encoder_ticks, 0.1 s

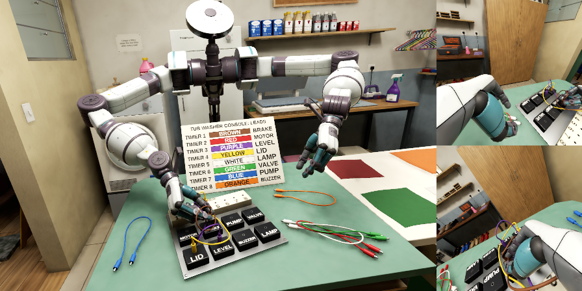R joints 90 51 -99 98 11 -21 148, 809 -120 70, 26 81 -52, 92 -37 -12, 0, tips 19 43 153, 24 69 156, 9 56 78. L joints 110 59 -107 99 93 -25 42, 776 209 175, -4 -57 -82, -100 9 -1, 21, tips 21 -29 153, 23 -87 155, 9 -55 93. Torso joints 512. Base. Camera 1442 -127 536, -93 8 -35, 11 99 -7
3068,2629,923,3162,2173,1809,3736,0,19,43,153,24,69,156,9,56,78,3303,2723,834,3170,3108,1758,2531,21,21,-29,153,23,-87,155,9,-55,93,512,0,0,2048

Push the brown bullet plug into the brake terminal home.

3065,2626,923,3157,2173,1810,3734,0,23,64,146,28,47,147,9,55,79,3303,2723,835,3170,3108,1758,2531,21,22,-29,153,23,-87,155,9,-55,93,512,0,0,2048
